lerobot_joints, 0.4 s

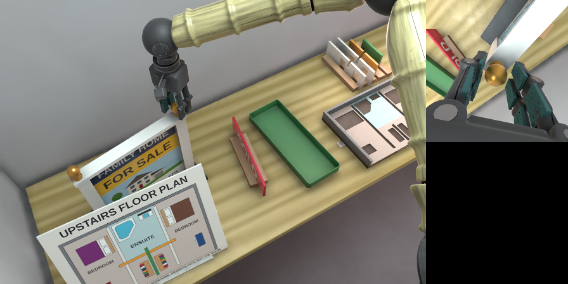R joints 134 50 37 95 -63 -73 -60, 767 -415 328, 0 0 -100, 100 -4 0, 41. Torso joints 688. Base. Camera 310 143 1144, 31 -49 -81, -89 -46 -6
{"j1.pos": 134.4, "j2.pos": 49.9, "j3.pos": 37.1, "j4.pos": 94.8, "j5.pos": -63.2, "j6.pos": -73.5, "j7.pos": -59.6, "grip.pos": 37, "t1.pos": 687.5, "forward.pos": 0.0, "left.pos": 0.0, "turn_left.pos": 0.0}

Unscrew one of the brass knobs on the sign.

{"j1.pos": 137.6, "j2.pos": 46.4, "j3.pos": 30.4, "j4.pos": 94.8, "j5.pos": -59.1, "j6.pos": -69.6, "j7.pos": -13.1, "grip.pos": 37, "t1.pos": 689.5, "forward.pos": 0.0, "left.pos": 0.0, "turn_left.pos": 0.0}
